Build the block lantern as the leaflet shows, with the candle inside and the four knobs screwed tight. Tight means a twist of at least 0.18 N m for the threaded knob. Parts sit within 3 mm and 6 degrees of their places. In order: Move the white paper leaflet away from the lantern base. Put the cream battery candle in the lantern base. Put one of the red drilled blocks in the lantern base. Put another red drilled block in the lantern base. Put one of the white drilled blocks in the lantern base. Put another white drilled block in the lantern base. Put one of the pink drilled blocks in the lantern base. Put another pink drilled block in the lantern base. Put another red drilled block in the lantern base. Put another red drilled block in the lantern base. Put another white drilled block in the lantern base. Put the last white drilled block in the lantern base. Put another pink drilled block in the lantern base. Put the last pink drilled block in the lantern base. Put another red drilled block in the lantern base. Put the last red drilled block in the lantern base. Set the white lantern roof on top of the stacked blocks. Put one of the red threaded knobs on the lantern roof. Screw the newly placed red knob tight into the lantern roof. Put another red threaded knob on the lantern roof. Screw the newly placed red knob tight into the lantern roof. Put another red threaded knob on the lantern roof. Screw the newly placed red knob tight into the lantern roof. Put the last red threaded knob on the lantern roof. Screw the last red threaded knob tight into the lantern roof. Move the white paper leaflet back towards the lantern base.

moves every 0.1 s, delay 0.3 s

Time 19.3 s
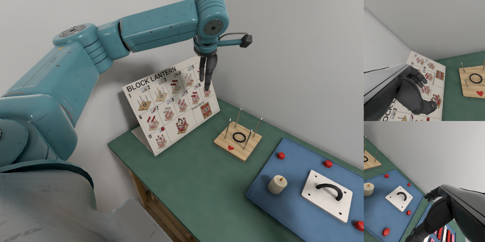C544 R614590278500600500567500574096t515488623i521606624m504606625e614574195 L522576372500599487495487401050t515486624i521421625m504421625e449540346 E543544

L533505458502520499500e524503500
L533504458502520499500e526503499
L532504458502520498500e525503498
L532505458502520498500e526503497
L532504459503520498500
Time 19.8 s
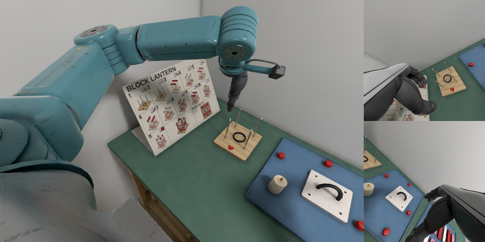C544 R614590278500600500567500574096t515488623i521606624m504606625e614574195 L539578350498600493459493409050t515486624i521421625m504421625e459540347 E543544

L531504460502519498500
L525504467502515498500
L517503477501511499500
L509501488
L503500496500502500500
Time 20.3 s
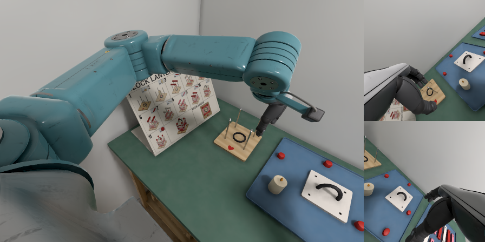C544 R614591278500600500567500574096t515488623i521606624m504606625e614574195 L557580328499600499429499429050t515486624i521421625m504421625e475542345 E543544

hold
hold
B500500503
B500500513
B500500526
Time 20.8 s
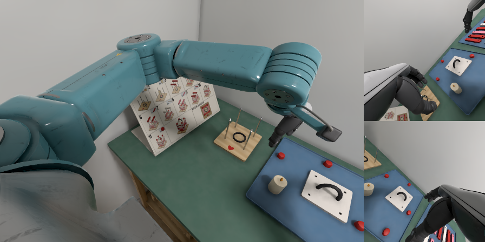C544 R614590278500600500567500574096t515488623i521606624m504606625e614574195 L562581322499600500422500437050t515486624i521421625m504421625e480543343 E543544

L499500501 B500500540
B500500551
B500500560
B500500567
B500500572
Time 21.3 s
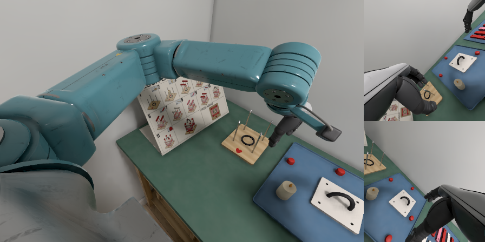C544 R614591278500600500567500574096t515488623i521606624m504606625e614574195 L561581322500600500422500437050t515486624i521421625m504421625e479543344 E543544

B500500573
B500500572
B500500568
B500500561
B500500552
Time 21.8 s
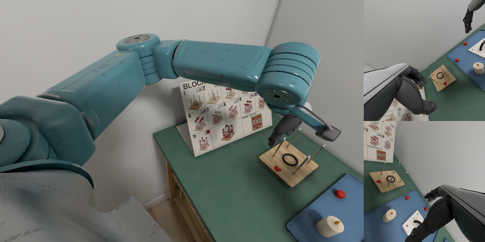C544 R614591278500600500567500574096t515488623i521606624m504606625e614574195 L561581322500600500422500437050t515486624i521421625m504421625e479543343 E543544

B500500541
B500500529
B500500516
hold
hold
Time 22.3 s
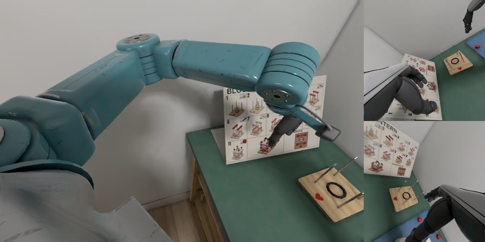C544 R614590278500600500567500574096t515488623i521606624m504606625e615574197 L561581322500600500422500437050t515486624i521421625m504421625e478543343 E543544

hold
hold
hold
R500503500e499505501 L500503500e501510500
R500510500e497517504 L501510500e504530499
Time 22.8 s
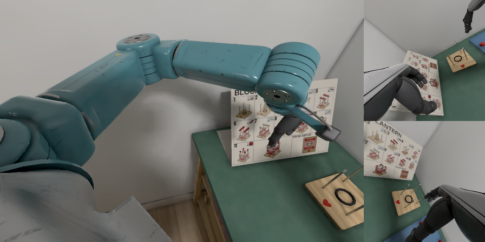C544 R614590278500600500567500574096t515488623i521606624m504606625e614574195 L561581322500600500422500437050t515486624i521421625m504421625e479543344 E543544

R500519501e496529506 L501519500e507547498
R501525501e496535506 L500525501e508554497
R501526500e496536506 L500527501e508553497
R500524500e496535507 L500524500e509550496
R499518500e498531509 L500518500e511545495
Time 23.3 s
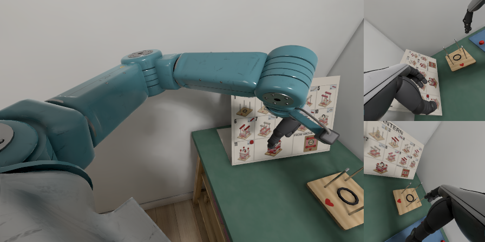C544 R613592277500600500567500574096t515488623i521606624m504606625e612576195 L561582321500600500422500437050t515486624i521421625m504421625e480549342 E543544

Re499523509 L500509499e511535494
L499502500e507519495
Le502506497
hold
hold
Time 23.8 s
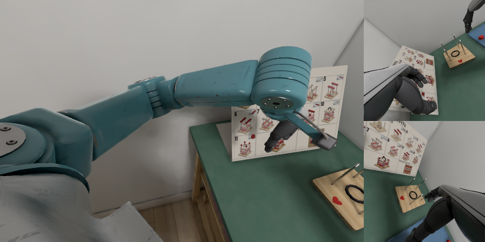C544 R611591274500600500567500574096t515488623i521606624m504606625e608582196 L558581318500600500422500437050t515486624i521421625m504421625e482564337 E543544

L501501500
E493500
E475498
E449496
E419494
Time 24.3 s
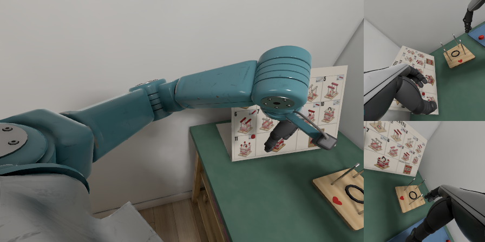C544 R611590274500600500567500574096t515488623i521606624m504606625e608582197 L558581318500600500422500437050t515486624i521421625m504421625e483566336 E543544

E391492
E367491
E350489
E339488
E335488
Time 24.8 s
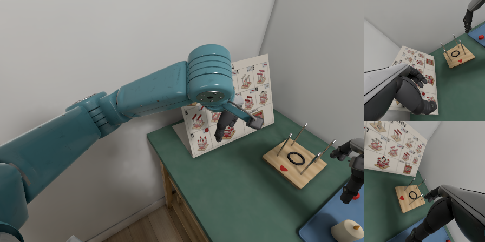C543 R587591311500600500535500594096t515488623i521606624m504606625e613583238 L522581332500600500451500413050t515486624i521421625m504421625e445566321 E521543

E338489
E349489
E367490
E390492
E419494
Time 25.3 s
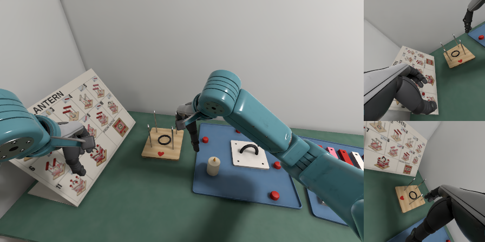C539 R495592346500600500450500587096t515488623i521606624m504606625e568584320 L437583310500600500536500407050t515486624i521421625m504421625e396567244 E471539

E451497
hold
hold
hold
hold
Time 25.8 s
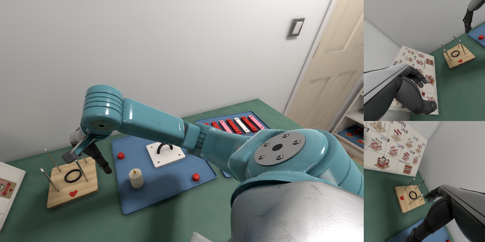C537 R440593328500600500415500552096t515488623i521606624m504606625e516585340 L406583268500600500576500435050t515486624i521421625m504421625e402568191 E442537

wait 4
Ri501500500m501500500
Ri502500500
Rm502500500
hold
hold
Ri501500500
hold
R501501500t500501500i501495501m500498500
R507504504500494500500t500507501i500490501m500493500
R515508509500486500500t500512501i500486501m500488500
R524512514500479500500t500514501i500489500m500488500
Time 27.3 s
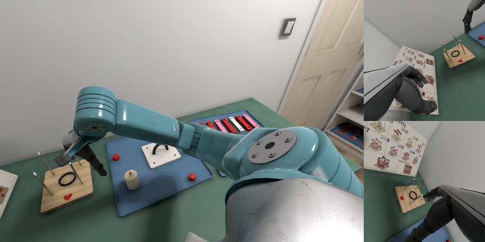C537 R438593327500600500414500550096t515488623i524605624m506606625e514585340 L405583266500600500577500437050t515486624i521421625m504421625e403568189 E441537

R530515516500474500500t500506500i500496500m500490500
R533517518500472500500t500505500i500498500m500495500
R533518518499471500500t500503500i500499500m500499500e555485504
R533519518499471500500t500510500i500495500m500498500
R532519518500472500500t500502500i499500500m500499500
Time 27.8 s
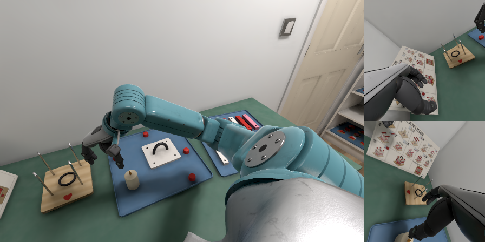C537 R447598332500600500403500524075t515502624i524590625m506593625e532584344 L405583266500600500577500437050t515486624i521421625m504421625e403568189 E441537

R526515515500477500500t500499500i500501500
R519511511500483500500i500502500
R510507506500490500500
R504503502
hold
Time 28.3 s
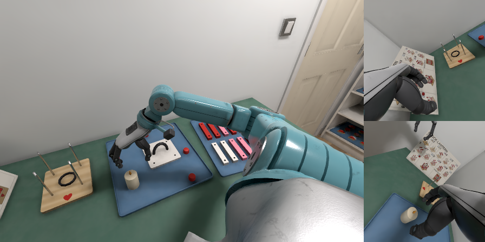C537 R464607342500600500404500472069t515506624i524589626m506590625e556574346 L405583266500600500577500437050t515486624i521421625m504421625e403568189 E441537

hold
hold
R493508497
R486515494
R483520493500500499500
R484522494t500503500i500498500m500497500
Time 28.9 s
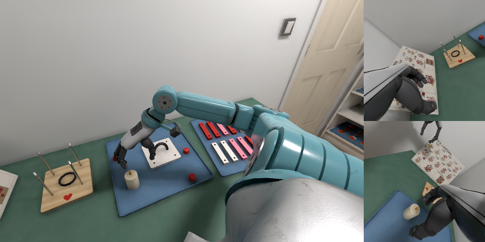C537 R466609343500600500406500466070t515505624i524590626m506590625e558573345 L405583266500600500577500437050t515486624i521421625m504421625e403568189 E441537

R489523496t500505500i500496500m500495500
R495524498i500496500
R499522500t500504500i500496500m500496500
R500519500t500504500i500499500m500498500
R500511500t500501500i500498500
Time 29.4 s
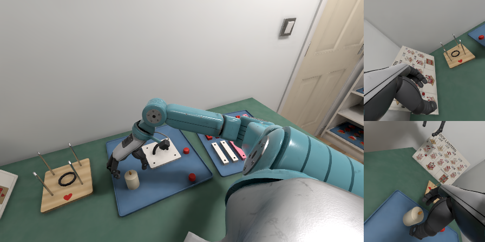C537 R459619340501600500406501466066t515507624i524588626m506588625e551581343 L406583266500600500577500437050t515486624i521421625m504421625e403568189 E441537

Rt500504500i500498500m500498500
Rt500499500m500499500
Rt500502500i500498500m500497500
Rt500506500i500493500m500493500
Rt500511500i500488500m500488500
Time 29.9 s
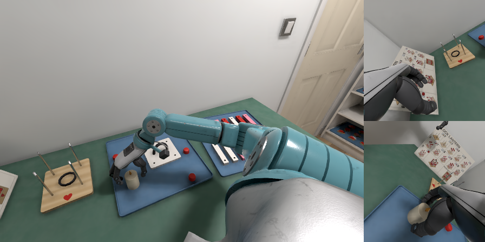C537 R459627340501600500406501466058t515511624i524584626m506584625e551584341 L406583266500600500577500437050t515486624i521421625m504421625e403568189 E441537

Rt500511500i500488500m500489500
Rt500502500i500499500m500499500
Rt500507499i500498500m500497499
Rt501513497i499496499m500495498
Rt501515497i499493499m500493498
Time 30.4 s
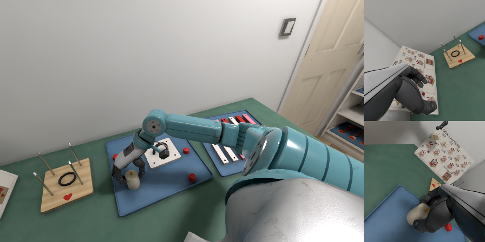C537 R459626340501600500406501466038t515520625i524573626m506573626e551584341 L406583266500600500577500437050t515486624i521421625m504421625e403568189 E441537

Rt501515497i499491498m500490498
hold
hold
R500487500
R500474500
R498465500
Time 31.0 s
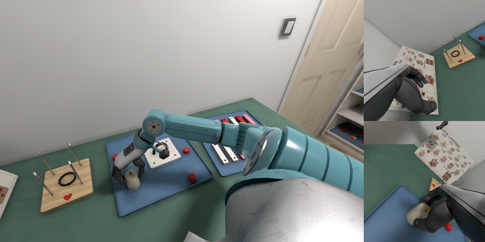C537 R459626340501600500406501466035t516522624i524572625m506572625e551584341 L406583266500600500577500437050t515486624i521421625m504421625e403568189 E441537

R495462500500499500500
R484462501500498500500
R472464502500498500500
R461470502500497500500
R455475503500496500500
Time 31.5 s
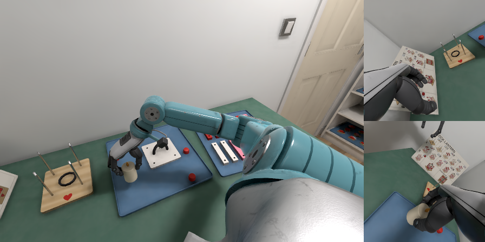C537 R458613340500600500406500466035t516522624i524572625m506572626e549580345 L405583266500600500577500437050t515486624i521421625m504421625e403568189 E441537

R452477503500496500500
R451478503500496500500
R451479503500495500500
R451480503501495501500
R450482503501496501500
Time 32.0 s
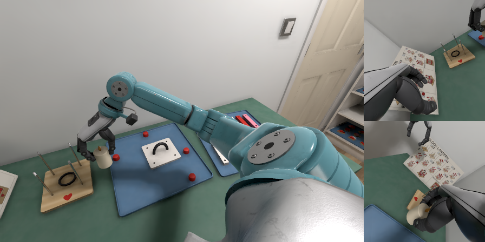C537 R438598341501600500408501460035t516522624i524572625m506572626e523578347 L406583266500600499577500437050t515486624i521421625m504421625e403568189 E441537

R450486503501497501500t500515496m500492497
R451497503
R456509503
R471524502
R488535502
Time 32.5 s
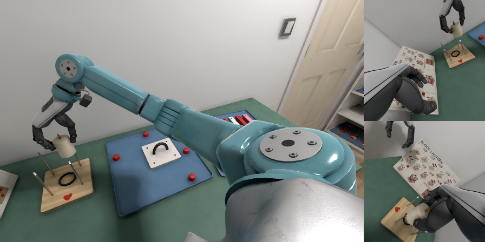C537 R414589342501600500411501454035t516522624i524572625m506572626e494566340 L406583266500600499577500437050t515486624i521421625m504421625e403568189 E441537

R498541502
R500541501
R500541500500500500500
R500539500
R500534500
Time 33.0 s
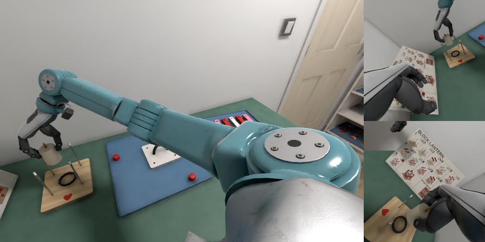C537 R399598343501600500412501453035t516522624i524572625m506572625e483564333 L406583266500600500577500437050t515486624i521421625m504421625e403568189 E441537

R500526500
R500515500
hold
hold
hold
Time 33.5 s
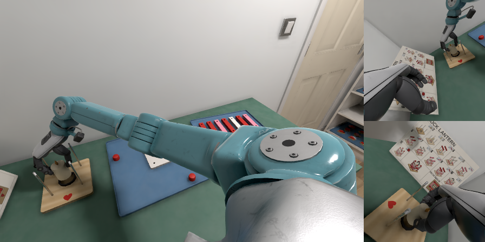C537 R399619343501600500412501453035t516522624i524572625m506572625e483571329 L406583266500600500577500437050t515486624i521421625m504421625e403568189 E441537

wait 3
R500504501499500500500
R500509501
R500510501
R500508500
hold
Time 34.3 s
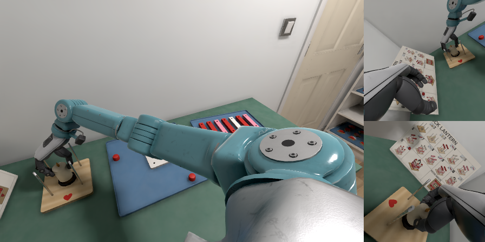C537 R399621343501600500412501453035t516522624i524572625m506572625e483571329 L405583266500600500577500437050t515486624i521421625m504421625e403568189 E441537

hold
hold
R500497500
R500493500
R500494500
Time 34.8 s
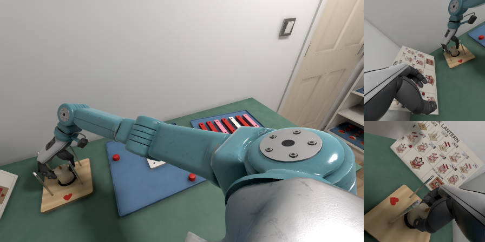C537 R399625343501600499412500453035t516522624i524572625m506572625e482571328 L405583266500600500577500437050t515486624i521421625m504421625e403568189 E441537

hold
hold
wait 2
R500501500499500499500
R500503499
R500504499
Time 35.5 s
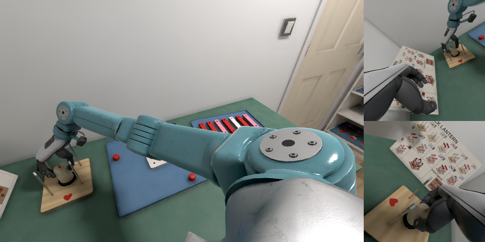C537 R399623343501600499412500453035t516522624i524572625m506572625e482571328 L406583266500600500577500437050t515486624i521421625m504421625e403568189 E441537

R500504500
hold
hold
R501500500
hold
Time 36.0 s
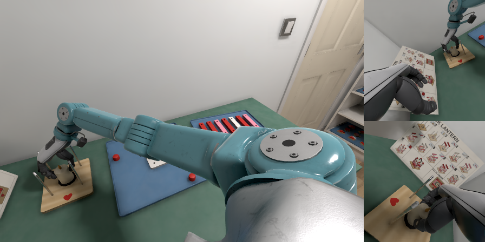C537 R399624343502600499412501453035t515522624i524572625m506572625e481570327 L406583266500600500577500437050t515486624i521421625m504421625e403568189 E441537

hold
hold
R500500500t500508499i500497500m500496499
Rt501500500i500499500m500499500
Rt500499500i500501500m500501500
Rt500499500i500502500m500502500
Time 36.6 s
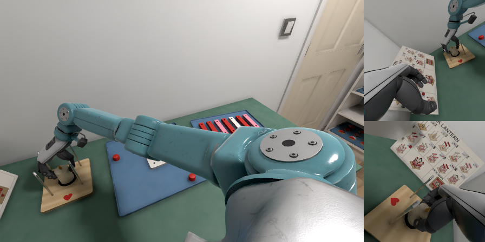C537 R399625343502600499412501453035t515522624i524572625m506572625e481571328 L406583266500600500577500437050t515486624i521421625m504421625e403568189 E441537

Rt500499500i500503500m500503500
Rt500498500i500503500m500503500
Rt500491500i500508500m500508500
Rt500492500
hold
hold
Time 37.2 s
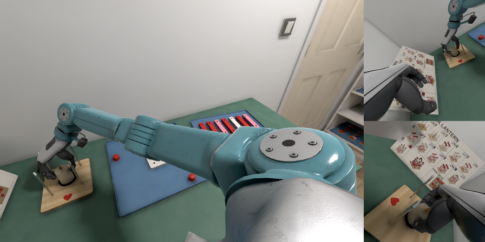C537 R399625343502600499412501453042t516519624i524575626m506576625e481571328 L406583266500600500577500437050t515486624i521421625m504421625e403568189 E441537

Ri500501500
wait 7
R500494500
R500482500
R500470501
R500462500
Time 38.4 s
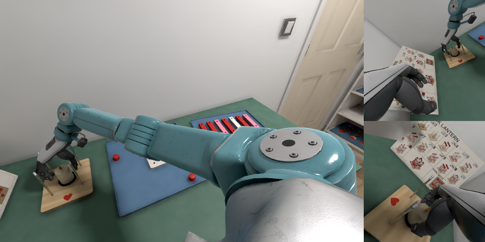C537 R399624343502600499412501453056t516511624i524582625m506582625e481571328 L406583266500600500577500437050t515486624i521421625m504421625e403568189 E441537

R500458500
R500457500
R499461500
R500469500
R500480500
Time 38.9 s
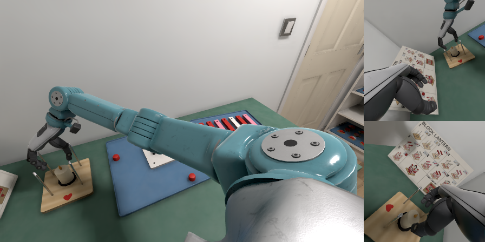C537 R399609343502600499412501453056t516511624i524582625m506582625e483567331 L406583266500600500577500437050t515486624i521421625m504421625e403568189 E441537

R500491501
hold
hold
hold
Ri500502500m500499500
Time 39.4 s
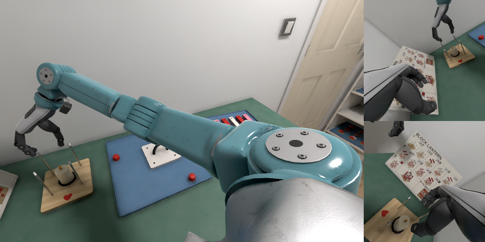C537 R399595343502600499412501453056t516511624i524582625m506582625e482561333 L405583266500600500577500437050t515486624i521421625m504421625e403568189 E441537

Rt499495501i498507501m499489495
Rt499486501i495514501m499470480
Rt500480500i493519499m500465461
Rt500482498i494514498m501474459
Ri496509497
hold
Rm500499494
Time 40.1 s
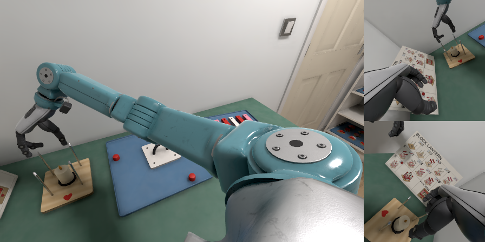C537 R399595343502600499412501453061t515499625i520596626m505554606e482561333 L406583266500600500577500437050t515486624i521421625m504421625e403568189 E441537

Rm500500495
R507501503500503500500t500505501i499495500
R519503508499510501500t500511501i499490500e527519517
R533506513498517501500t500513501i499491500
R544507517497522501500t500513500
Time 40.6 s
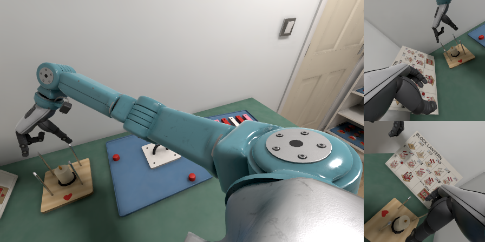C537 R399595343502600499412501453069t515488623i516601625m506543576e482561333 L406583266500600500577500437050t515486624i521421625m504421625e403568189 E441537

R549507519496525501500t500512500i500493499
R551507519496526502500t500513500i500490500
R551508520496526502500t500513500i500490500
R551508520496526501500t500511500i500489500
R551508519496526501500t500510500i500489500
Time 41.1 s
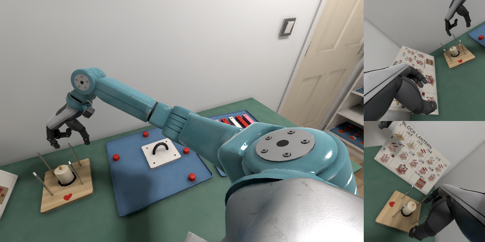C537 R416598351499600495401498483047t515505624i515589626m506543574e505574343 L405583266500600500577500437050t515486624i521421625m504421625e403568189 E441537

R551508519497526502500t500509500i500488500
R551508520497526502500t500507500i500494500
R551508520497526502500t500502500i500496500
R551509519497526502500t500499500i500497500
R551509519497526502500t501503499i501493498e549488488
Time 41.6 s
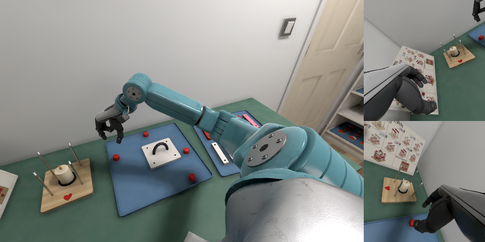C537 R443602361491599491405495531022t515521624i515572626m506543574e537579347 L405583266500600500577500437050t515486624i521421625m504421625e403568189 E441537

R550509518497525502500t500502500i500499500e542497482
R551509519498526502500i500501500e535509476
R552510519498526502500
R552511519498526502500
R553511519498527501500
